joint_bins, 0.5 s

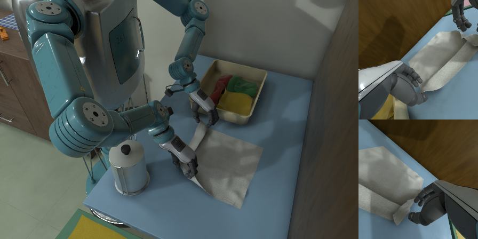R joints 76 52 -121 120 14 -73 120, 394 -259 845, 1 0 -100, 94 -35 1, 29, tips 15 25 125, 21 69 126, 4 69 125. L joints 62 14 -102 99 15 -70 89, 413 -30 842, 3 -4 -100, -96 26 -4, 28, tips 15 -25 124, 21 -69 125, 4 -69 125. Torso joints 376. Base. Camera 519 -775 1582, -19 69 -70, 97 26 0

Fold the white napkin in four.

149 141 125 131 136 144 106 97 128 126 128 128 130 128 128 131 128 142 117 136 115 151 121 118 95 128 130 128 128 126 128 128 126 128 128 128 128 128
